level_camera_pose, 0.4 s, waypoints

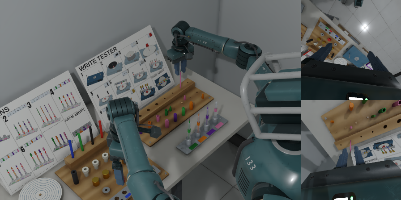R 85 1151 1464, 0 100 0, -83 0 -56, 22. L -102 931 766, 0 100 0, -27 0 -96, 110. Base. Camera 2134, -3 67 74, 100 4 0
R521788616500600500417500444022 L475733442500600500473500404110 B500500500

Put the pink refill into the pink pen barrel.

R521788616500600500417500444000
